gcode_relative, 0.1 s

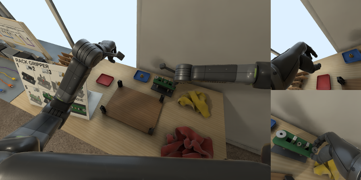R 480 -231 97, 0 1 -100, 85 -53 -1, 24, tips 17 26 124, 24 65 126, 6 66 126, -9 40 60, -21 40 54. L 522 130 256, 35 -7 -93, -93 11 -36, 13, tips 15 -27 124, 15 -66 125, 6 -44 74, -10 -40 66, -21 -39 60. Base. Head 2 55. Camera 70 2 622, 56 2 -83, 4 -100 0

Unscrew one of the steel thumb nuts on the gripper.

T1 G91 G1 X0.0 Y0.0 Z0.0 A0.0 B-0.2 C-11.1 S24.4
T1 M100 (thumb) -1.5 0.0 0.0
T1 M100 (index) 0.0 -1.5 -0.5
T1 M100 (middle) 0.0 -1.5 -0.5
T1 M100 (ring) -0.5 0.0 3.5
T1 M100 (little) -0.1 -0.5 3.0
